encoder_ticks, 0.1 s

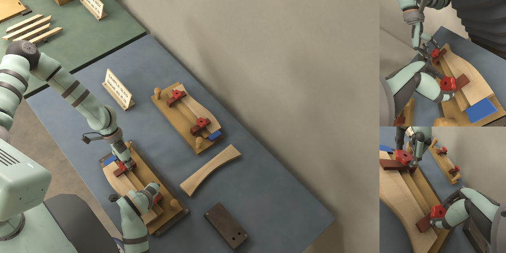R joints 14 10 -47 119 28 -108 71, 343 -5 897, -1 1 -100, 96 28 0, 21, tips 15 15 105, 12 61 105, 5 38 52. L joints 73 66 -104 116 101 -23 -30, 348 155 896, 0 0 -100, -8 100 0, 20, tips 15 -17 104, 13 -64 105, 5 -37 54. Torso joints 334. Base. Camera 122 -372 2066, 37 36 -86, 76 -65 5
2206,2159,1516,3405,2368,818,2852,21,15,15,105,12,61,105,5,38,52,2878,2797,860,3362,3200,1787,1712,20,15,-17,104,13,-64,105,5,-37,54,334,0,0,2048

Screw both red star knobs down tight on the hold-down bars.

2164,2053,1512,3358,2232,686,3065,7,15,33,100,15,38,99,5,38,52,2819,2750,981,3264,3509,1511,1346,5,14,-34,100,15,-42,100,5,-38,53,334,0,0,2048
